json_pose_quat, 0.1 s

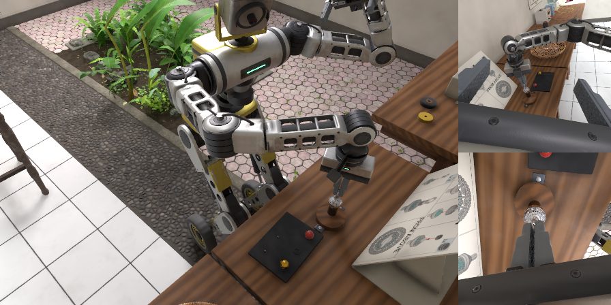R 529 -77 128, 0 0 -100, -88 -48 0, 3. L 278 158 428, 48 -85 -19, -83 -38 -41, 110. Base. Camera 815 -620 835, -57 41 -71, 61 80 -2
{"right": {"position": [0.529, -0.077, 0.128], "rotation": [0.000, 0.860, -0.510, -0.002], "gripper": 0.003}, "left": {"position": [0.278, 0.158, 0.428], "rotation": [0.193, 0.568, -0.524, 0.605], "gripper": 0.110}, "base": [0.000, 0.000, 0.000]}

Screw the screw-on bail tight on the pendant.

{"right": {"rotation": [0.001, 0.860, -0.510, 0.002], "gripper": 0.030}}
